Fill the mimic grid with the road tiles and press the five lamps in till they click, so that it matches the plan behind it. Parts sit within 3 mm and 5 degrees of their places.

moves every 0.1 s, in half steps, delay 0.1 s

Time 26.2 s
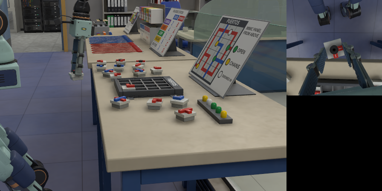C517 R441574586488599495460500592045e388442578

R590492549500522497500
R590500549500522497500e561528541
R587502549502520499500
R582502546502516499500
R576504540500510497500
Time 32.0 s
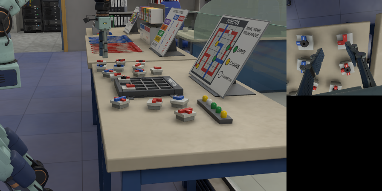C517 R452580708500600499467501594062e405483638

hold
R500500500
hold
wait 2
B505500500
B517501500
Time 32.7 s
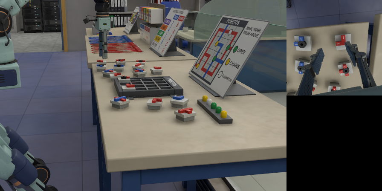C517 R452580708500600500467500594062e405484639

B532502500
B544503500
B547504501
B540503501
B525502500
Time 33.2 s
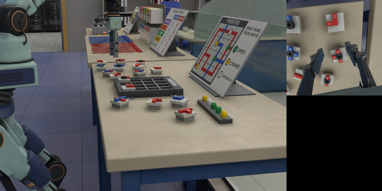C517 R467580717500600500467500594062e421484647

B509501500
hold
hold
hold
hold
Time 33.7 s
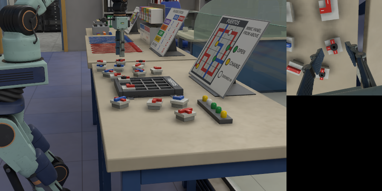C517 R472580720500600500467500594062e426484651

hold
R502506499
R503512500
R503520500
R502526499
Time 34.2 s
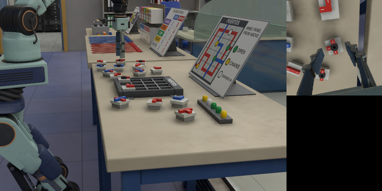C517 R473582720500600500467500594062e426484651

R502528499
R500522500
R498514501
R500506500502500499473
R500502500
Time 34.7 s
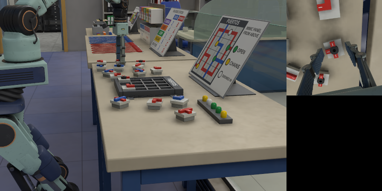C517 R473588720500600500467500594062e427487652

R500500500500500500500
hold
hold
hold
R500498500
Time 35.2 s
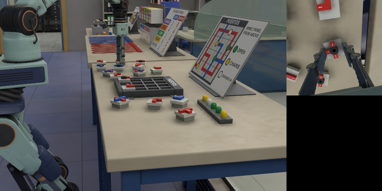C517 R473588720500600500467500594046e427487652

R500486500
R502468496
R507444480500502500500
R513432458
R520448427500504500500
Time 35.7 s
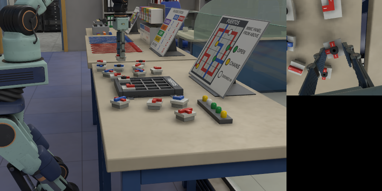C517 R474579717500600500468500595046e426482649

R528474398
R531490386498504501500
R534496379498504501500
R534500379498504501500
R535500381498504501500
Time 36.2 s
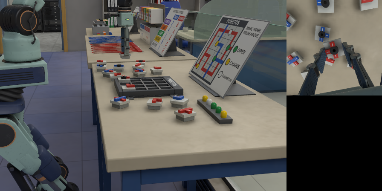C517 R482574688500600501471499596046e426465633

R535500383498504501500
R533500382497504500500
R532498383497504500500
R533498382498504501500
R535500381500504500500
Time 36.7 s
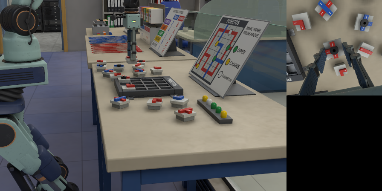C517 R490574655500600500475500597046e427456618

R535500383500504500500
R532500383498504501500
R533500382497504500500
R535500381499504498500
R535500383500504500500
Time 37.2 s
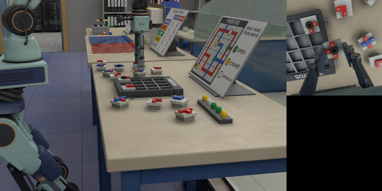C517 R499574622500600500478500598046e430452605

R535500383500504500500
R536500382498504501500
R533500385497504500500
R530502394499504498500
R525506413499504498500
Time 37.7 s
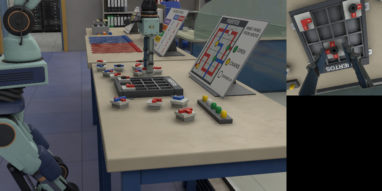C517 R508574589500600500482500598046e435453594

R519510435
R513514458
R506514478
R503508490
hold
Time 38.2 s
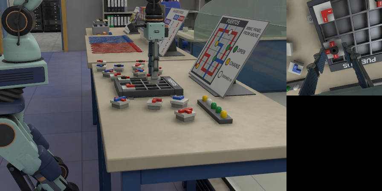C517 R511577576500600500483500599046e440456588

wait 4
R499500498
hold
hold
hold
R502508499
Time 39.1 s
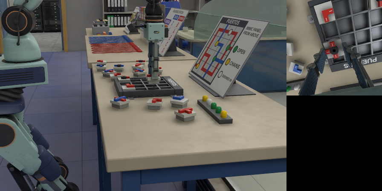C517 R511577576500600500483500599046e441456588

R503516498501502502500
R504522499
R503522500502500499500
R500522500
R500522500
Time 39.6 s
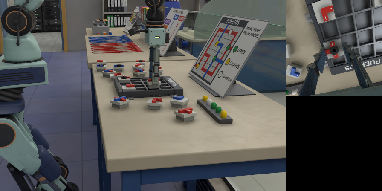C517 R512582575500600500484500599046e443458588

R500520500
R500516500
R500510500
R500506500
hold
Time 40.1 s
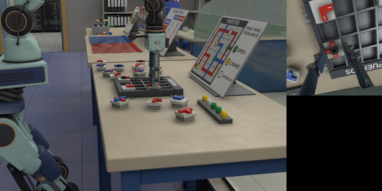C517 R512586575500600501484499599046e446460588

hold
R500502500500500500510
hold
hold
hold
R500494500
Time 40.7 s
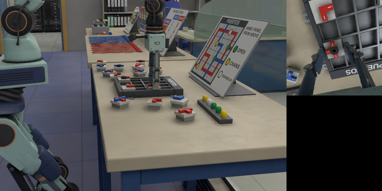C517 R512586575500600500484500599056e446460588

R500482500
R505468486500498500500e488492501
R512462463500494500500
R522470436500490500506
R528484408500486500500
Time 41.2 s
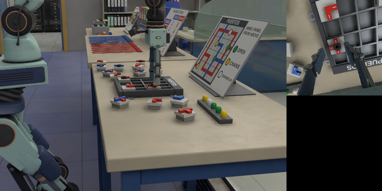C517 R513580572500600500482500598056e444458587

R533496395500482500500
R535500393500482500500
R536500392500482500500
R533502392500482500500
R533502392499482498500
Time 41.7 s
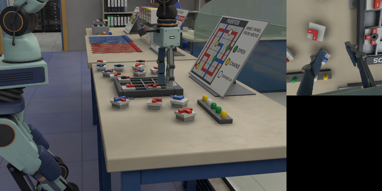C517 R521578544499600501466499594062e451465573

R535500391499482498500
R534502396499482498500
R531506401500484497500
R524514419500488497500
R518520438499490498500
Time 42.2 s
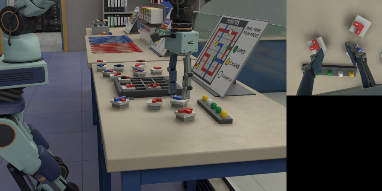C517 R530579515499600501451499587062e458479556

R515522461
R510518477499498498500
R504512489
hold
hold
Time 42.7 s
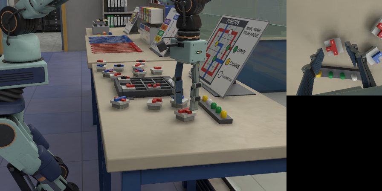C517 R533583505500600501446499584062e462488549

R500500500
hold
R500504500
R498510501500498500500
R498516501
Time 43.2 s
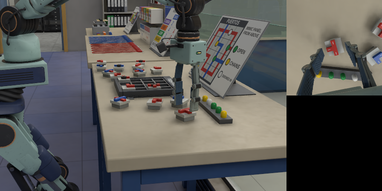C517 R533584504500600500446500584062e462488549

R500518500
R500514500
R500508500
R500504500500500500473
hold
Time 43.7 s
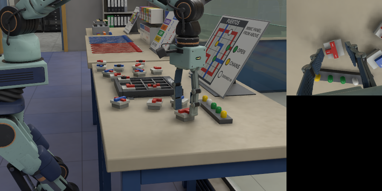C517 R533588505500600500446500584062e462489549

hold
hold
hold
hold
R500492500
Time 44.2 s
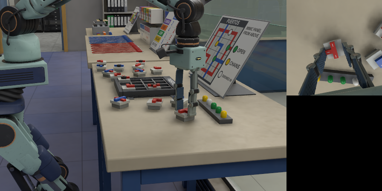C517 R533588505500600500446500584046e462490549

R501480502
R497460510500502500500
R490440523500504500500
R481438547498508501500
R471458577498510501500
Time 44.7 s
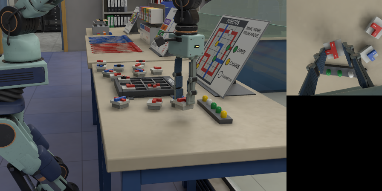C517 R531578508501600500448500585046e460484551

R462480599501510502500
R458492607501512502500
R458498607501512502500
R458500607500512503500
R455500607501512502500e466460561
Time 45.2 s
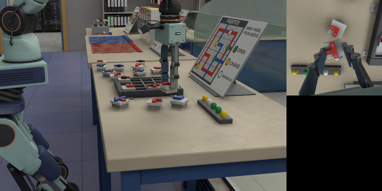C517 R521574536501600500458501591046e450466567

R455500607501512502500e465464557
R457500608501512502500
R459498609501510502500
R458498610501510502500
R458500607500512503500
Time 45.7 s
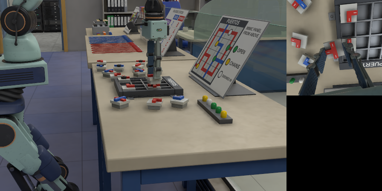C517 R510574566501600500468500595046e440455582

R457500608500512503500
R458500607501512502500
R459500601501512502500
R461502595500510500500
R467504583500508500500
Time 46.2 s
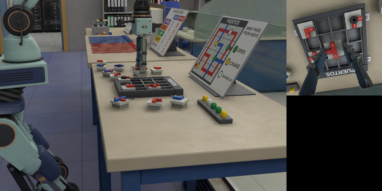C517 R499574595500600499479501598046e431451593

R472508566501506502500
R482512546503504500500
R491514527
R495512514
hold
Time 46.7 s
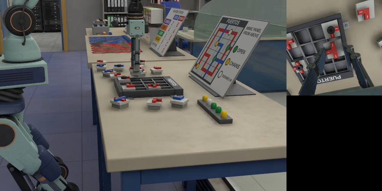C517 R494577609500600500483500599046e428450598

hold
hold
R500506500
R501514502500502500500
R503520500
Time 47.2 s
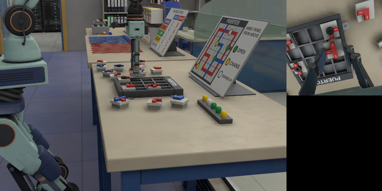C517 R494578609500600500483500599046e428450599

R503522500
R500522500
R500522500
R500518500
R500516500
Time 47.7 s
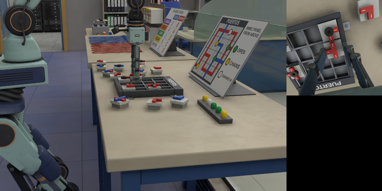C517 R495584609500600500484500599046e432452600

R500510500
R500506500
hold
hold
R500502500498500501510
hold
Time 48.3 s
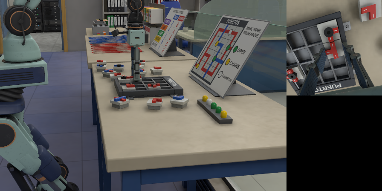C517 R494586609500600500484500599046e433453600

hold
hold
R500492500
R500478500
R490468513500494500500
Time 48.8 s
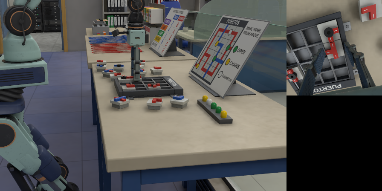C517 R494586610500600500484500599056e433453601

R474464535500484500500
R455470559500472500506
R439486582500464500500
R430496593500458500500
R429500594500456500500
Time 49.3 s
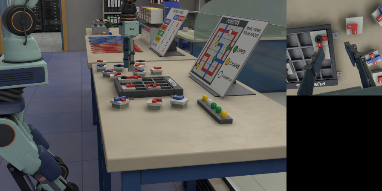C517 R486578622500600500465500594062e424449601

R431502590501458502500
R434506585501460502500
R446514574500466500500
R458526557500474500500
R472528539501484502500
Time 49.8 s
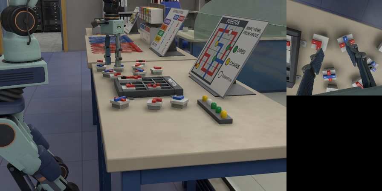C517 R468580646501600499433501574062e418448607

R485520519501492502500
R493510510
R496506505
R498502501
hold
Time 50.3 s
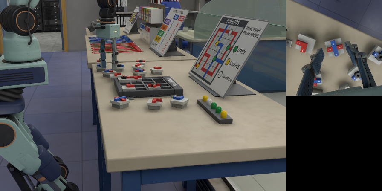C517 R463584652500600500427500568062e420450611

hold
hold
R501506502
R501514502
R501518502
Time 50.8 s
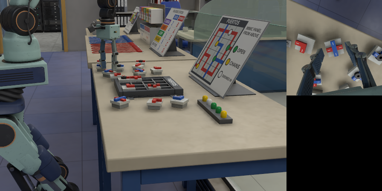C517 R463585653500600500427500568062e420450611

R500516500
R500512500
R500508500500500500473
hold
hold
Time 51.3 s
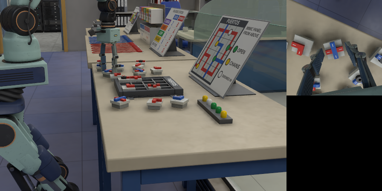C517 R464589653500600500427500568058e422452613

R500500500
hold
hold
R500498500
R500486500
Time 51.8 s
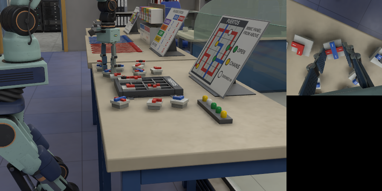C517 R464589653500600500427500568046e422452613

R503470498
R513448488500508500500
R529434475500518500500
R553448454501522502500
R574474436501526502500
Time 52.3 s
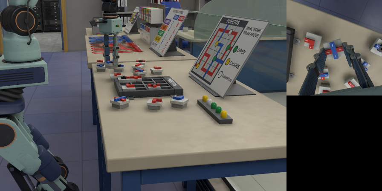C517 R468576649500600500433500574046e418448608

R588492423500528500500
R589498422499528498500
R589500422499528498500
R591500421499530498500
R591500421500530500500
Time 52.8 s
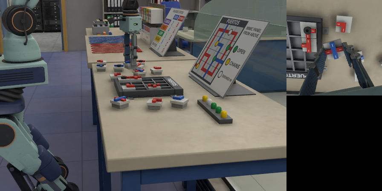C517 R492574627500600500455500589046e426450603

R588500423500528500500
R584502426499526498500
R579504432499524498500
R565508443499520498500e540526497
R547512459499514498500
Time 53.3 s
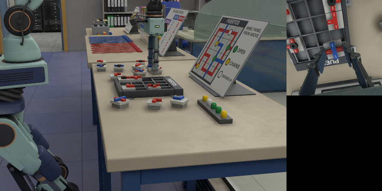C517 R514575607499600500479499598046e440457599

R531512474
R516512485500502497500
R506508495
R502504499500502500500
hold
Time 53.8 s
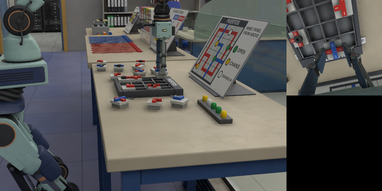C517 R520578601500600500483500599046e445461598

hold
R500506500
R500514500
R500520500
R500522500
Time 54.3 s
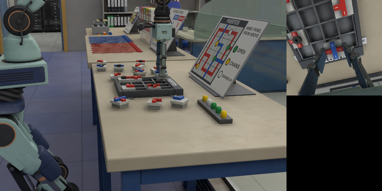C517 R520580601500600500484500599046e446462599

R500522500
R500522500
R500518500
R500514500
R500510500
